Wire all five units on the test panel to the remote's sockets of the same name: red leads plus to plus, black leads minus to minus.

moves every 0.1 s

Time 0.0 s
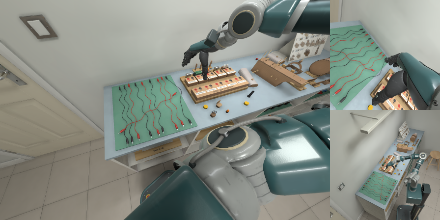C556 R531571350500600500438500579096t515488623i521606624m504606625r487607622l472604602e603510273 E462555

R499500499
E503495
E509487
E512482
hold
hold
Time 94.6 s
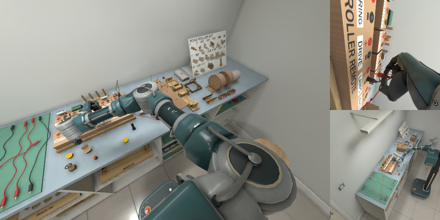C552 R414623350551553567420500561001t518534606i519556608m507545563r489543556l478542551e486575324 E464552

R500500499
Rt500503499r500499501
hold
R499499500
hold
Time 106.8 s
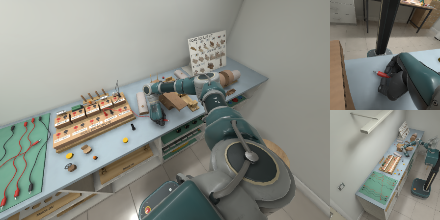C552 R500650346540592496490500400003t519533606i518559607m507543574r490540566l478539560e544573339 E464552

hold
Rt499503501i500496501
Rt499500500i500499500
Rt499503498i500497498m500500498r500501498l501500498
Rt500506497i501495497m500500497r500500497
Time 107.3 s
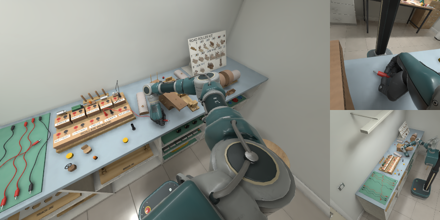C552 R500650346540592496490500400001t519535605i519557606m507543573r490541565l479539559e544573339 E464552

Rm500500497r500500497l501500497
Ri501494499m500500497r500500497
Rt500506499m500500497r500500497l501500497
hold
Rm500500497r500500497l500500498
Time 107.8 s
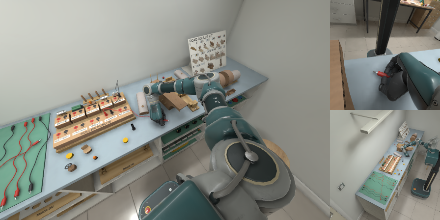C552 R500650346540592496490500400000t519535605i519556606m507543568r490540560l479539555e544573339 E464552

Rt500507498m500500497l500500498
R501503498
R501497498m500500497r500501498l500501498
R500491498500501500500
R496483498502502501500t500505498m500501498
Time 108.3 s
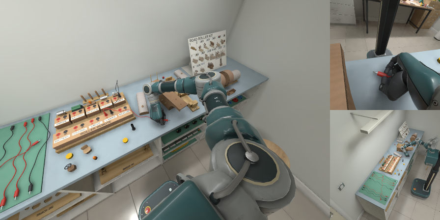C552 R500648345540592496489500401000t518536606i519557607m507543564r490541557l479540552e544573338 E464552

R491477499504504502500t500502498i500497498r500501499l500501499
R482469500507508503500t500502499i500498499m500501500r499502499
R475463500510511504500t500502499m500500501r499502500l500501500
R471458500512513505500r500501501l500500501e506480502
R470457500512514505500t500504499i500496499m500500501r500500501e504478502
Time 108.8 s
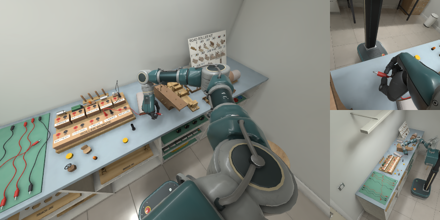C552 R488629346533594505471516406001t518535606i518557608m507544564r490543557l478541552e548565339 E464552

R470456501512514505500e501479502
R470456501513514506500e499479502
R469456500513514506500
R470457500512514506500
R470457500512514506500
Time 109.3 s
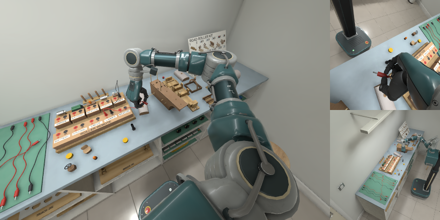C552 R472606348527594519446531422001t518535606i518557608m507544564r490542558l478541552e547554340 E464552

R469457500513514505500
R467458500513513505500
R466460500513513506500e483476500
R465462500513514506500
R463465501513514506500
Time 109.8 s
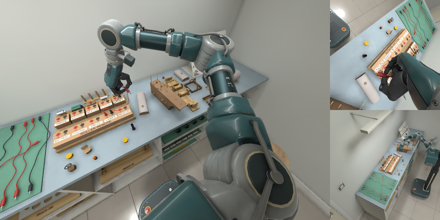C552 R453584349525591535425540448001t518535606i518557608m507544564r490542558l478541552e539542340 E464552

R459468501513513505500
R457470501513513505500t501504498i501496497m500500501
R455472501513514506500i501495497m499500500
R455473501513514506500t501505498i501494497m500500499r500500499l501501499
R456473502513513506500t501506498i501494497r500501499e460479488
